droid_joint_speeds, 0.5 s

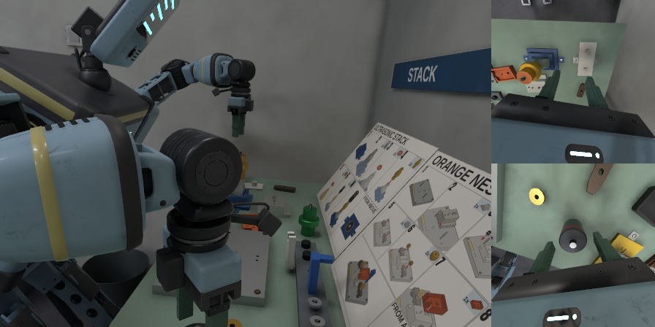R joints 137 76 -101 112 -84 93 0, 444 -414 96, 1 0 -100, 58 -82 0, 74. L joints -1 119 46 109 117 -93 22, 438 367 215, -1 0 -100, 27 96 -1, 48. Torso joints 369. Base. Camera 500 -738 393, -3 97 -25, 100 4 5

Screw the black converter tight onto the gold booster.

[0.01, 0.00, -0.17, 0.02, -0.06, -0.15, 0.00, 0.33, 0.00, 0.00, 0.00, 0.00, 0.00, 0.00, 0.00, 0.56, -0.001, 0.000, 0.000, 0.000]
